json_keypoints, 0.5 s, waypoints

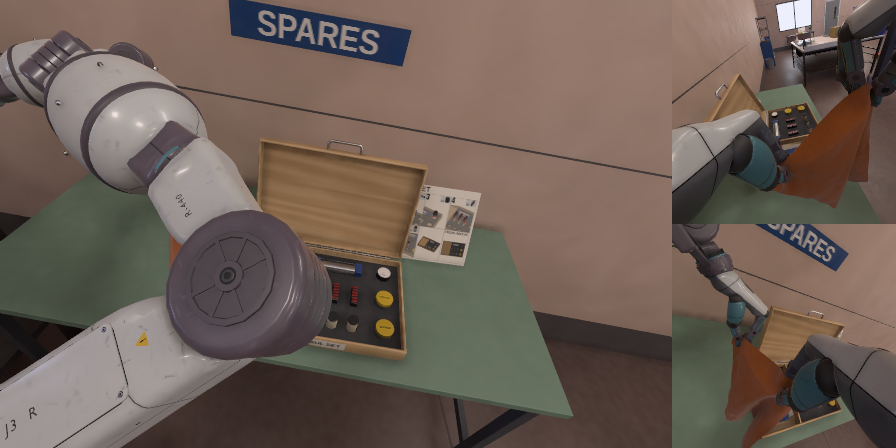R 618 6 503, -7 6 -100, 99 -15 -8, 0, tips 21 51 154, 30 64 155, 8 61 155. L 742 123 425, -31 -17 -94, -57 82 4, 0, tips 18 -51 153, 31 -61 154, 4 -60 154. Base. Camera 296 -562 928, 67 31 -67, 52 -84 13
{"right": {"points": [626.1, -0.8, 622.2, 607.8, 7.6, 503.5, 627.5, 4.6, 501.9], "thumb": [21.1, 51.2, 153.9], "index": [29.7, 63.9, 155.2], "middle": [8.0, 60.9, 154.8]}, "left": {"points": [779.0, 142.7, 536.9, 735.9, 131.0, 425.1, 747.2, 114.5, 424.2], "thumb": [18.4, -50.6, 153.3], "index": [30.5, -60.8, 154.4], "middle": [4.3, -59.6, 153.8]}, "base": [0.0, 0.0, 0.000]}

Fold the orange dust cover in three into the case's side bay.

{"right": {"points": [628.2, -6.4, 611.4, 608.7, 4.8, 493.1, 627.5, -2.9, 491.0], "thumb": [26.8, 92.0, 133.8], "index": [28.0, 36.3, 142.3], "middle": [6.7, 47.7, 147.6]}, "left": {"points": [789.5, 120.6, 561.4, 756.8, 118.7, 445.5, 767.7, 101.9, 444.4], "thumb": [26.5, -89.5, 134.2], "index": [27.8, -35.2, 141.4], "middle": [6.9, -48.5, 147.6]}, "base": [0.1, -0.1, 0.000]}
